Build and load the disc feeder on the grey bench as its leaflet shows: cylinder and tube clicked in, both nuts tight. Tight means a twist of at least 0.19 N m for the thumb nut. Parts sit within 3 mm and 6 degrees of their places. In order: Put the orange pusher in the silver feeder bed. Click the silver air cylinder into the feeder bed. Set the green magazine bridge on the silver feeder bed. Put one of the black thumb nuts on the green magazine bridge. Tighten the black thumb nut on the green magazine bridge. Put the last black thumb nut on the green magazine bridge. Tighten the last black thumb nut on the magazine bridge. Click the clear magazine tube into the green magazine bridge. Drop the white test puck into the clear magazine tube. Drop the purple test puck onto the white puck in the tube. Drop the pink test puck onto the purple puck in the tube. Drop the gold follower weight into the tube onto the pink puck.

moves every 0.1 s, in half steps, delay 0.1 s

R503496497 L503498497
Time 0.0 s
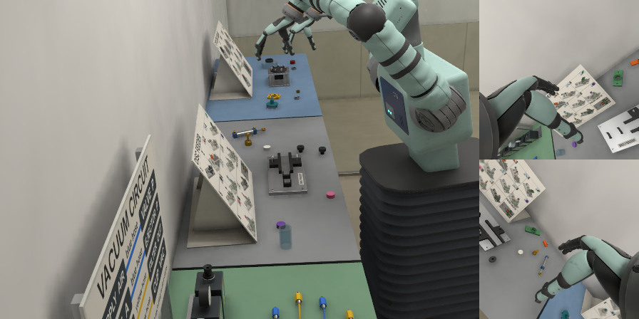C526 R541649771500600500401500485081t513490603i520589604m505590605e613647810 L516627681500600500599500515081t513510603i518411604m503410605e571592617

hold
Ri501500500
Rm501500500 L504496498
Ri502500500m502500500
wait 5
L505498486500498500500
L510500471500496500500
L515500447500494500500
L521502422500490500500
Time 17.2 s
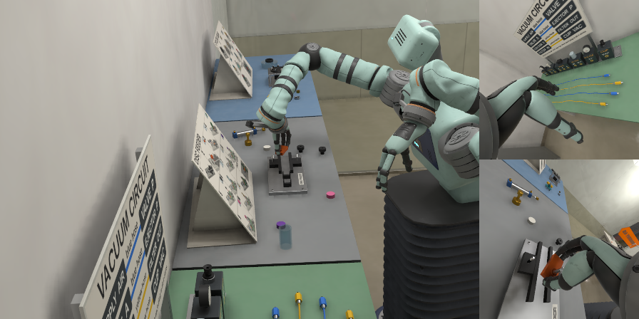C526 R519714703502600506538494592043t513511604i520567605m505566605e548645735 L569649523500600500572500569081t513510603i518411604m503410605e655634529

R510532482485444481500
R508532491489466488500
R503526497494484495500
R501514499
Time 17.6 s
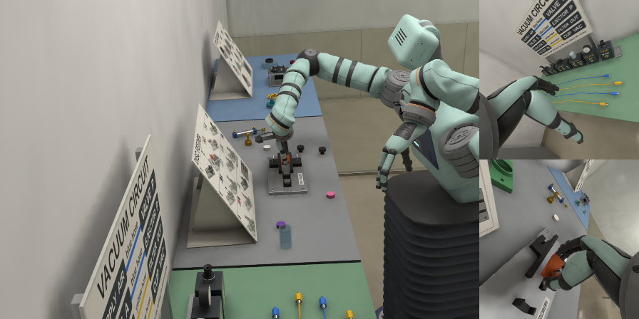C526 R521721700514599501502499600043t513511604i520567605m505566605e546651736 L569649523500600500572500569081t513510603i518411604m503410605e655634529

hold
R503498503
hold
hold
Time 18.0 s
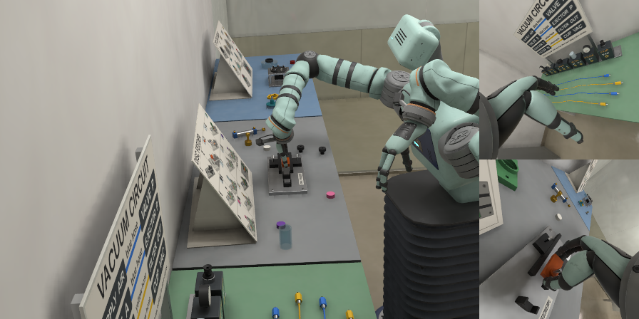C526 R521722700514599500501500600043t513511604i520567605m505566605e546653737 L569649523500600500572500569081t513510603i518411604m503410605e655634529

hold
hold
R501498501500500497500
R499500501499500486500
R496502502500500476500
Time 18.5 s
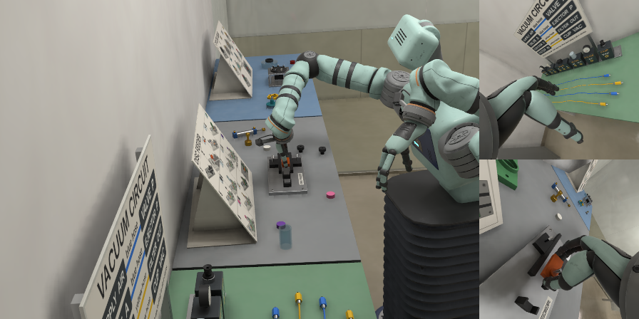C526 R521722700519598500501500600043t513511604i520567605m505566605e546653736 L569649523500600500572500569081t513510603i518411604m503410605e655634529

R496504502500500484500
R500506500
R500504500
R499500501499500504500
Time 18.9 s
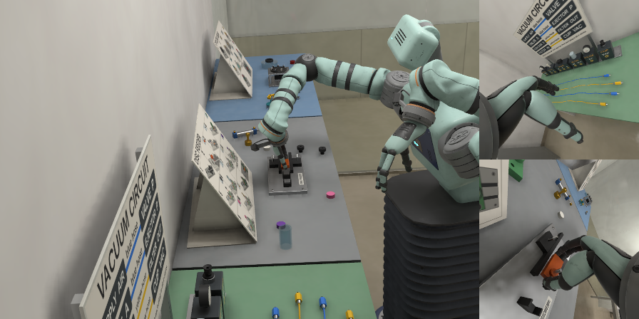C526 R520724700526597500501500600043t513511604i520567605m505566605e545654734 L569649523500600500572500569081t513510603i518411604m503410605e655634529

R501498501501500514500
R506500502500500521500
R506502502500500518500
R504506501499500510500
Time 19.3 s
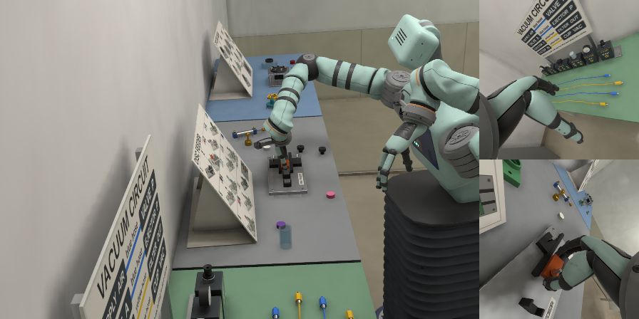C526 R520725700514599500501500600043t512511604i519566605m505566605e546655737 L569649523500600500572500569081t513510603i518411604m503410605e655634529

R504508501500500503500
R501506501
R501506501
R501506501
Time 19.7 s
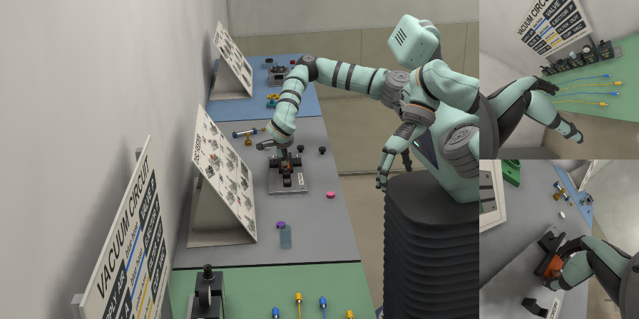C526 R520727700512599500501500600043t512511604i519566605m505566605e545656737 L569649523500600500572500569081t513510603i518411604m503410605e655634529

hold
hold
Rt502515498i500493500
hold
hold
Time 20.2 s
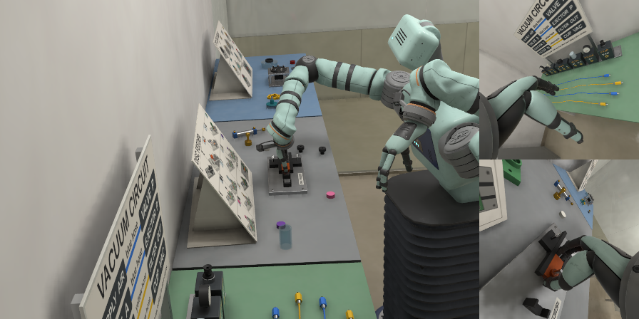C526 R520727700512599500501500600043t512511604i520566605m505566605e545656737 L569649523500600500572500569081t513510603i518411604m503410605e655634529

Rt501508499i500497499m500496499
Rt499500500i500500499m500499500
R500496503t500499500i500501500m500501500
Rt500499500i500502500m500502500
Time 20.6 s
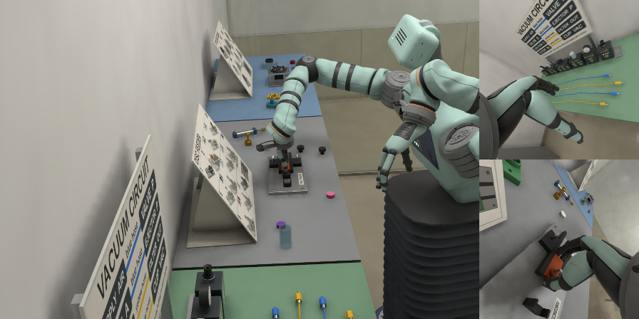C526 R520727700512599500501500600045t512509604i520567605m505567605e545656737 L569649523500600500572500569081t513510603i518411604m503410605e655634529

Rt500499500i500503500m500503500
Rt500498500i500503500m500503500
Rt501494500i500508500m500507500
Rt501495500i501509500
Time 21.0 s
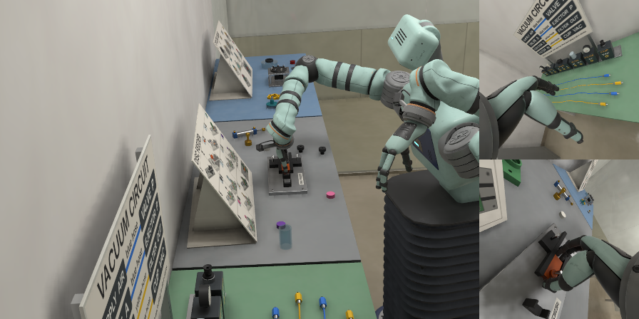C526 R520727700512599500501500600050t512507604i519570605m505570605e545656737 L569649523500600500572500569081t513510603i518411604m503410605e655634529

Ri501508500
Ri501505500
hold
hold
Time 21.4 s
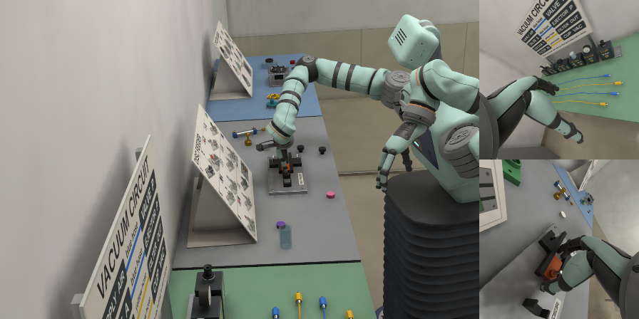C526 R520727700512599500502500600062t513503604i520579605m505575605e545656737 L569649523500600500572500569081t513510603i518411604m503410605e655634529

Ri501500500
Ri501499500
R500492503
R500480503i501499500
R501456501i501498500
R501428501
R501414501
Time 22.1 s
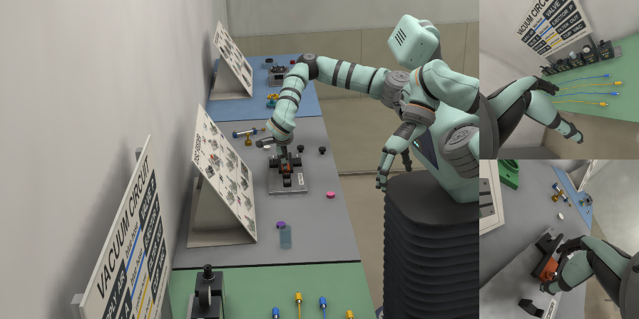C526 R520720700512599500501500600061t513503604i521577605m505575605e547650737 L569649523500600500572500569081t513510603i518411604m503410605e655634529

R503410500i499499500
R503422500
R501448501
R500472503
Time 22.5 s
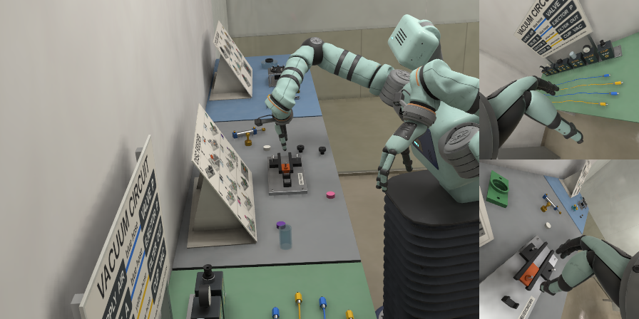C526 R520703700512599500501500600060t513503604i520576605m505576605e551639737 L569649523500600500572500569081t513510603i518411604m503410605e655634529

R500488503
hold
hold
hold
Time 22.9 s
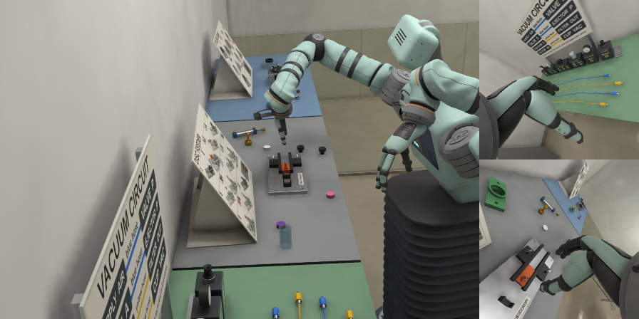C526 R520701700512599500501500600060t513503604i520576605m505576605e551638737 L569649523500600500572500569081t513510603i518411604m503410605e655634529

R501498501500502503500
R497498503499508507500
R490500505499516513500
R485500508498526520500e498512506
R479500511497536527500e498518511
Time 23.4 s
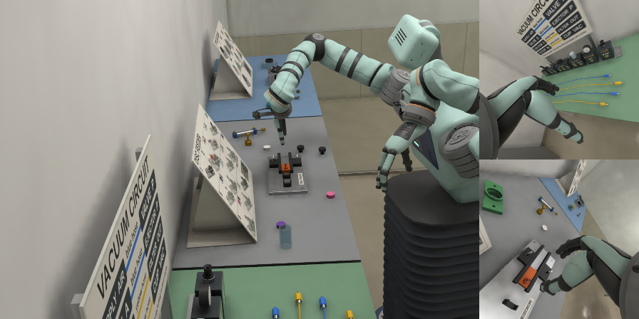C526 R519701700507600499508500600060t513503604i520576605m505576605e551638737 L569649523500600500572500569081t513510603i518411604m503410605e655634529

R474500514498544536500e498518511
R470500519498554541500e496520510
R466500523497562546500e497524513
R466500529494570549500e498524514
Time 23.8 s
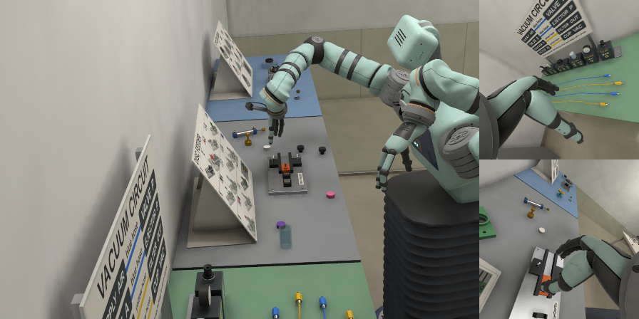C526 R511702703477597500545510589060t513503604i520576605m505576605e551643741 L569649523500600500572500569081t513510603i518411604m503410605e655634529

R465500536496580553500e498524517
R464500543496590555500e501528517 Le494500498
R467498549495596560500e503528518
R472498555494604561500e504532522
